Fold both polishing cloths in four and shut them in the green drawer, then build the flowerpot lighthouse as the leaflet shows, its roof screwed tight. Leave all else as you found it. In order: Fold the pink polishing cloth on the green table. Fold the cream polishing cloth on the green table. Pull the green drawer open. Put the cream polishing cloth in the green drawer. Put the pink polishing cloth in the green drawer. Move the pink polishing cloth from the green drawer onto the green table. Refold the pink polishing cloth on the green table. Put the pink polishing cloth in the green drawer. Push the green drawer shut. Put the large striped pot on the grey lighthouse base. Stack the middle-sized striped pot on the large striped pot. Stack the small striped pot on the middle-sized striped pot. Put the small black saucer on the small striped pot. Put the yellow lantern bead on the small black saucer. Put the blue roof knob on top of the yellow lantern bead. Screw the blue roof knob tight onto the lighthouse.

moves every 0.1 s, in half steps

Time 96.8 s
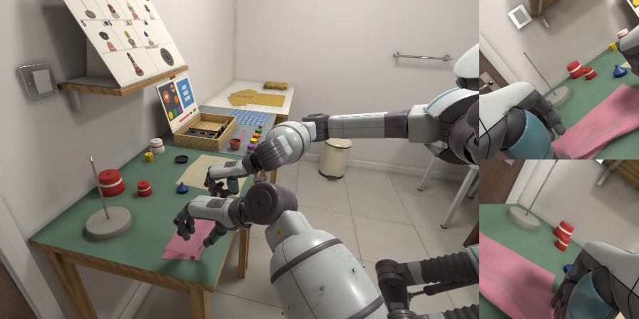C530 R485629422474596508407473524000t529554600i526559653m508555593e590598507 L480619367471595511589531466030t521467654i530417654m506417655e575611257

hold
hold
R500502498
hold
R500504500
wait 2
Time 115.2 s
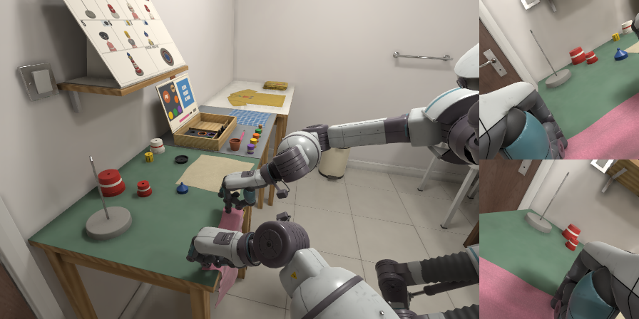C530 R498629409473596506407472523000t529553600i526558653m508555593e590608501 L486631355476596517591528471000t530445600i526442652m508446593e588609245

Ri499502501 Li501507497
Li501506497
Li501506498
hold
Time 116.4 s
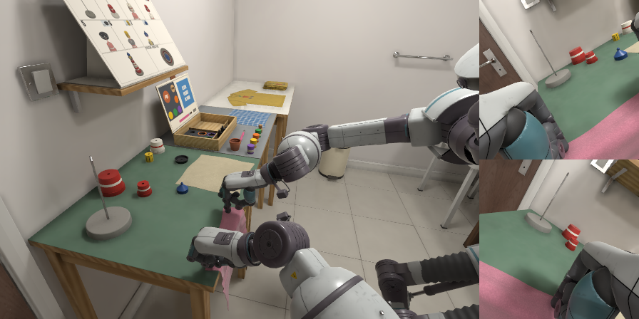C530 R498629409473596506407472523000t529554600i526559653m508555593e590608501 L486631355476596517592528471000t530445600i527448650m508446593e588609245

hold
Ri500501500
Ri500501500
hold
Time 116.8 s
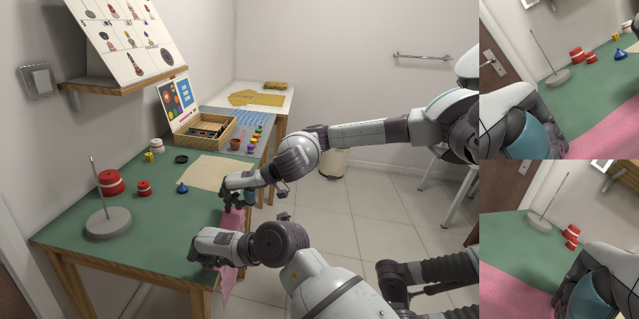C530 R498630409473596506407472523000t529554600i526559653m508555593e590608501 L486631355476596517592528471000t530446600i527449650m508446593e588609245

Ri499503501
hold
hold
Ri500501500
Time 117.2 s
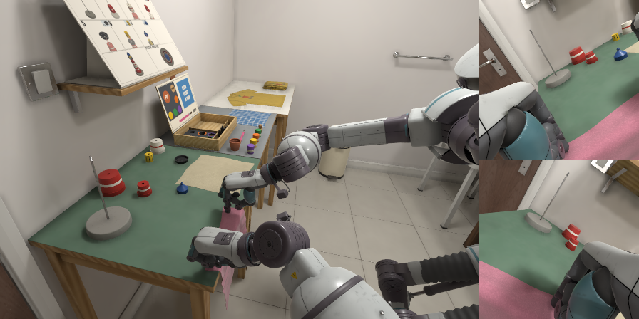C530 R498629409473596506407472523000t529554600i526561654m508555593e590608501 L486631355476596517592528471000t530446600i527449650m508446593e588609245

hold
hold
Li499500500
Ri500498500
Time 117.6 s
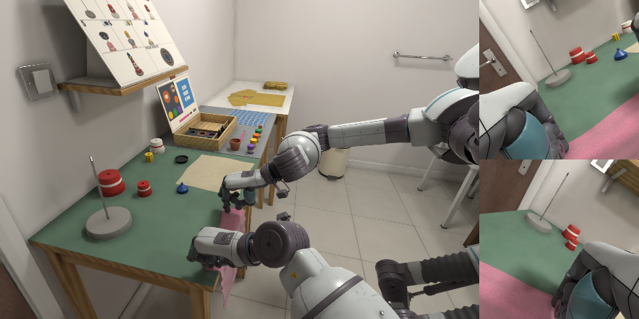C530 R498629409473596506407472523000t529554600i526561654m508555593e590608501 L486631355476596517592528471000t530446600i527449650m508446593e588609245

Ri500497499 Li500499500
Ri500498499
Ri500499499
Ri500498499
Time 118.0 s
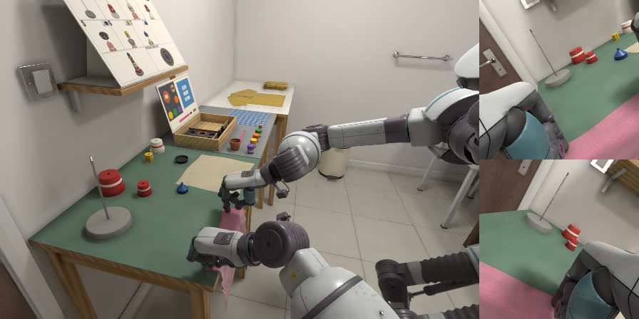C530 R497629409473596506407472523000t529554600i526561653m508555593e590608501 L486631355476596517592528471000t530445600i527448650m508446593e588609245

Ri500499499 Li499500500
R490508502i500497499 L488506503i500501500
R475506506i501495498 L471508509
R461506510i501495498 L458508513
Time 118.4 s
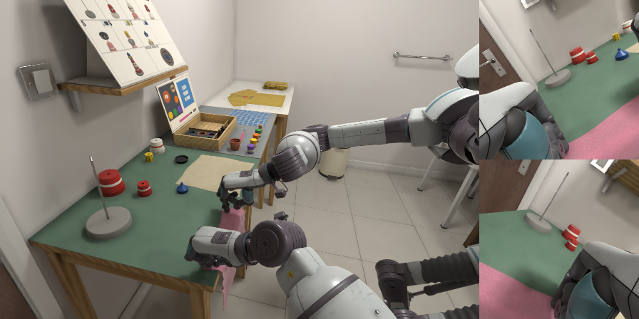C530 R495629410473596506407472523000t529554600i526557652m508555593e590608501 L483631356476596517592528471000t530446600i528450649m508446593e586610247

R455508511i501496498 L450508515
R454508514i500497499 L448508513
R454506514i500498500 L450508515
R454506514i500499500 L450508515500500500500
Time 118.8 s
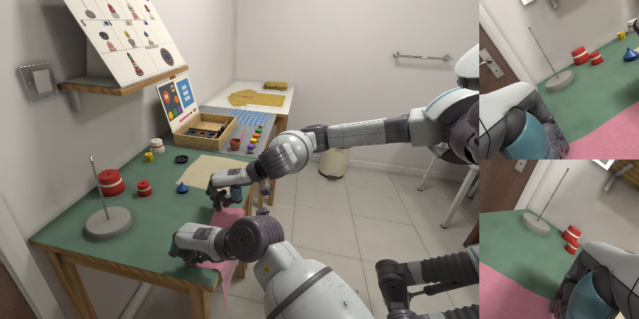C530 R486629412473596506407473523000t529554600i528549649m508555593e588607499 L473631359477596517592528471000t530446600i528450649m508446593e580613254

R453506512 L448508515
R454508514 L448508513
R454506514 L450508515i499498500
R455506511i500502501 L452508514i499498501
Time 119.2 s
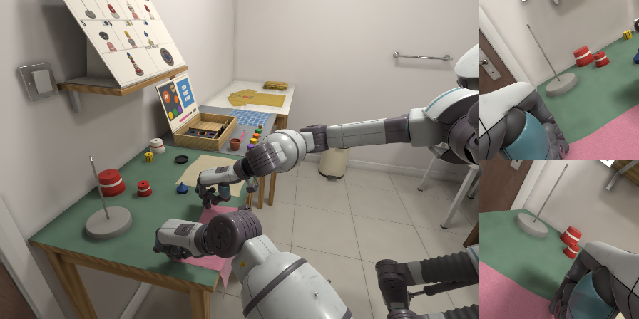C530 R477630415473596506407473523000t529554600i528548648m508555593e586606496 L463631362477596517592527471000t530446600i528450649m508446593e574615261

R459506510 L456508513
R471506509 L468508510
R485506506i499502501
L494508501
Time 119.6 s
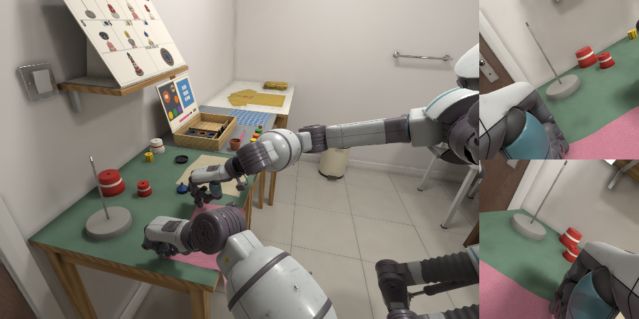C530 R471630417473596506407473523000t529554600i528548648m508555593e585606495 L457631364477596517592527471000t530446600i528450650m508446593e570615266

hold
Ri499502501
Li499498500
hold
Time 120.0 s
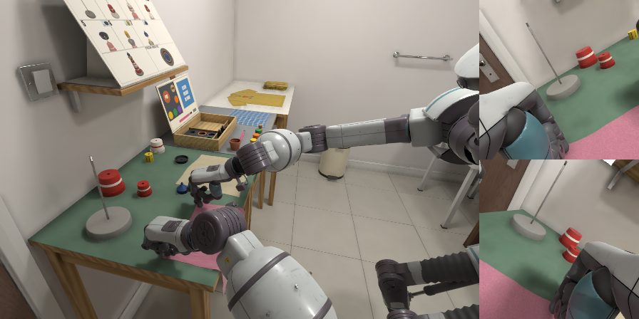C530 R471630416473596506407472523000t529554600i528548648m508555593e585606495 L457631364476596517592528471000t530446600i527449650m508446593e570616266

Li499498501
hold
Li500500501
hold
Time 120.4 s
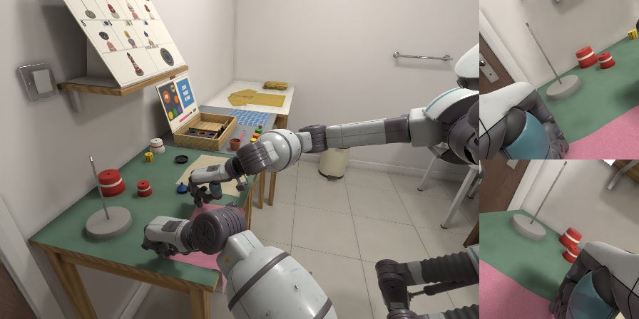C530 R471630416473596506407472523000t529554600i528548648m508555593e585606495 L457631363476596517592528471000t530445600i527449650m508446593e570616266

hold
hold
hold
Li499500500
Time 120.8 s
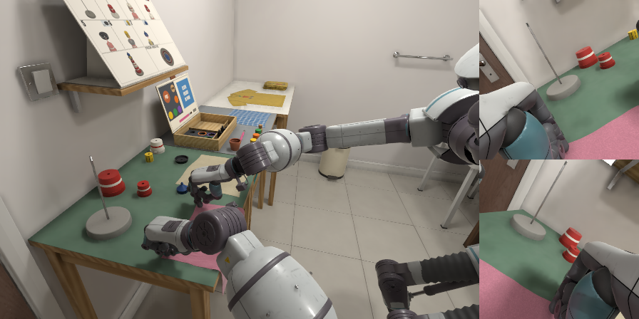C530 R471630416473596506407472523000t529554600i528548648m508555593e585606495 L457631363476596517592528471000t530446600i527448651m508446593e570616266

Li499499500
hold
hold
hold
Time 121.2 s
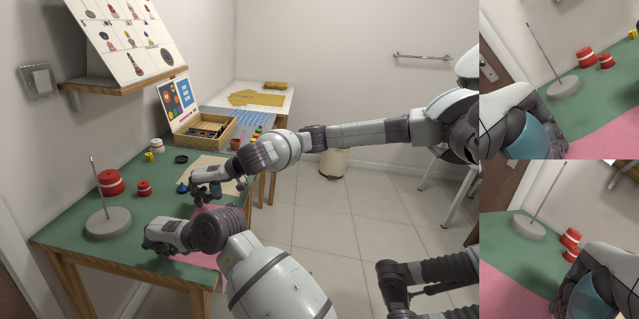C530 R471630416473596506407472523000t529554600i528548648m508555593e585606495 L457631364476596517592528471000t530446600i527448650m508446593e570616266

hold
R492506502 L492508502
R475506506 L477508506
R459506510 L461508510
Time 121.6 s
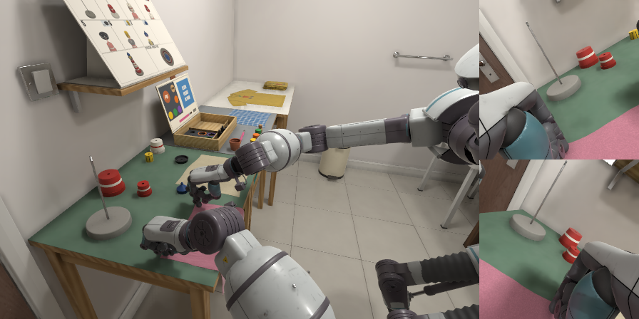C530 R470630417473596506407472523000t529554600i528549648m508555593e584606494 L455631364476596517592528471000t530446600i527448650m508446593e569616268

R450506513 L450508513i500499500
R444506516 L446508516i500499500
R444506516 L446508516
R444506514 L446508514i499499501
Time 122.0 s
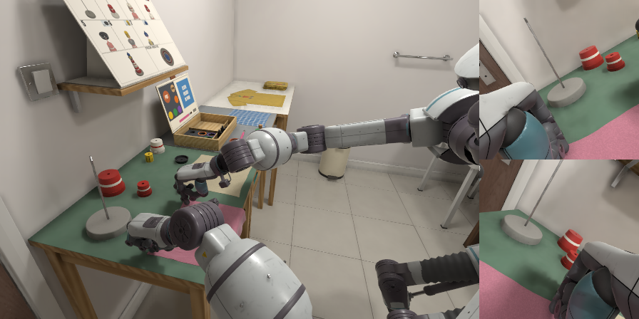C530 R459630420474596506407473523000t529554600i528549648m508555593e581604490 L444631367477596517592527471000t530445600i528450649m508446593e564615276

R444506514 L446506514
R444506516 L446506514
R444506516 L446508514
R446504516 L448508513
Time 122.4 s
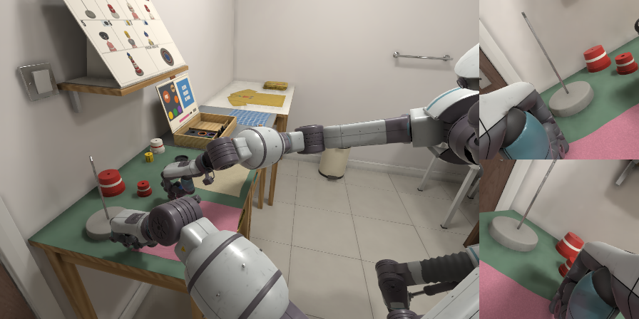C530 R448630423474596506407473523000t529554600i528549648m508555593e578602484 L433631369477596517592527471000t530446600i528450649m508446593e558614284

R452506512 L454508514
R464506511 L463508509
R481506505 L481508505
R492506502
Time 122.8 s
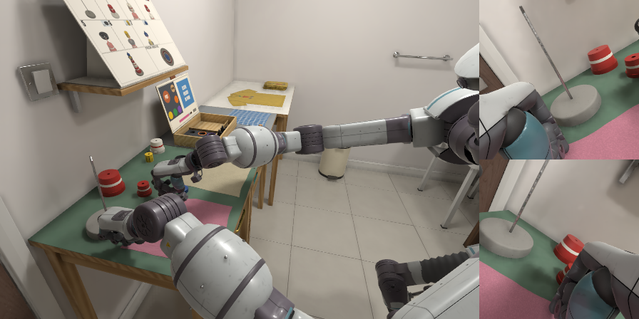C530 R440630425474596506407473523000t529554600i528549648m508555593e575600480 L426631371477596517592527471000t530446600i528450649m508446593e554612290

hold
hold
R504494501 L504496499
R512482499 L512484497i499499500
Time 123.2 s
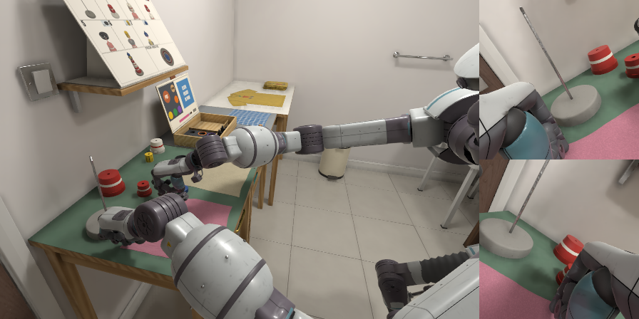C530 R441629425473596506407473523000t529554600i528550649m508555593e575600480 L427631371477596517592528471000t530446600i527448650m508446593e554613290

R521462495i499503502e503484518 L521462495i499497501
R532448490500500498500i498507504 L533448492498500499500i499494503
R556454484498500492500i498508504 L560454491494498491500i499493503
R579474480496500484500 L584474489490496486500i499495502
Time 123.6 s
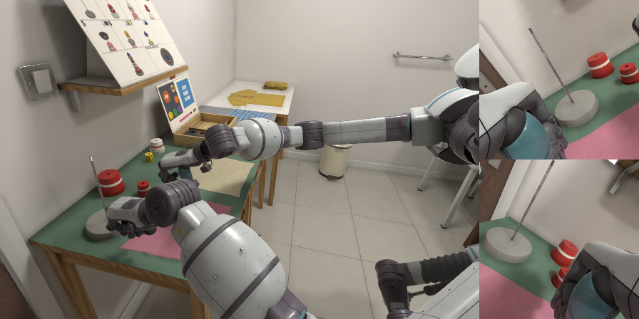C530 R450620422476597505406476523000t529554600i526559654m508555593e576598484 L437622369480597514593524471000t530446600i526441654m508446593e555610285

R593488476496500478500i500501500e513498526 L598488487489496482500e516486457
R598492473496500476500i500499500e510496522 L602492486486494479500i500499500e514482459
R598494473496500476500i500501500e509500518 L602492486486494479500e510482466
R594496474496500476500i500501500e507504513 L598494489486496479500
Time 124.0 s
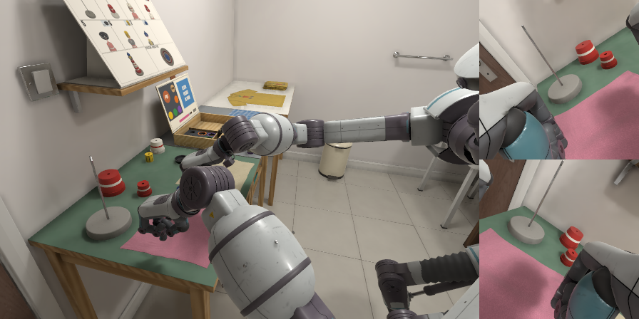C530 R472618416491600502403490524000t529554600i526559653m508555593e579598490 L459620366492600505596509474000t530446600i526441653m508446593e559608276

R576498481497502480500 L580496490489496482500
R552498487496502484500i500499500 L554496492492496485500
R527500491498500490500i500500501 L528500497
Ri500499500
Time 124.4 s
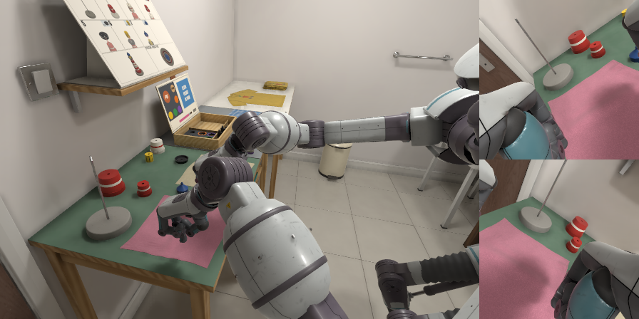C530 R482618414499600500403499524000t529554600i526560654m508555593e580600491 L470619365499600500597501476000t530446600i526441653m508446593e560606273

Ri500499500
R500500500
Ri500501500
Rt500501505i499511503m500500505
Rt498491535i497533505m499504524
